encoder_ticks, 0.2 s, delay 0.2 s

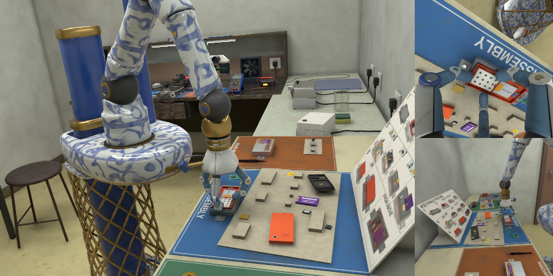R joints -6 33 0 124 1 23 -116, 432 37 25, -1 0 -100, -52 85 0, 45, tips 0 -30 133, 27 15 133, -27 15 133. Torso joints 541. Base. Camera 1035 -498 474, -73 61 -32, 66 74 -10
1979,2429,2043,3455,2055,2313,725,45,0,-30,133,27,15,133,-27,15,133,541,0,0,2048

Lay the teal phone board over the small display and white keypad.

1976,2421,2043,3457,2055,2318,728,45,0,-31,133,26,15,132,-25,14,132,541,0,0,2048
